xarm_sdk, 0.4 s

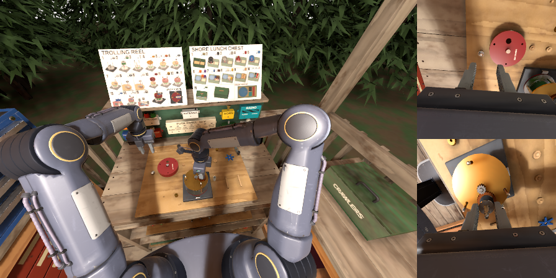R 415 -28 142, 0 0 -100, 96 -26 0, 28. L 554 232 184, 0 0 -100, 0 -100 0, 38. Base. Camera 55 -11 723, 71 -10 -70, -14 -99 0
right.set_servo_cartesian([414.6, -27.9, 141.6, 179.8, 0.1, 74.8])
right.set_gripper_position(220)
left.set_servo_cartesian([553.8, 232.3, 183.9, 179.8, 0.1, 0.2])
left.set_gripper_position(293)
base.move(0.0, 0.0, 0.0)

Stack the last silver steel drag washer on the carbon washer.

right.set_servo_cartesian([414.6, -27.7, 131.1, 179.8, 0.1, 74.8])
right.set_gripper_position(1)
left.set_servo_cartesian([553.9, 232.3, 183.8, 179.7, 0.1, 0.2])
base.move(0.1, -0.1, 0.0)
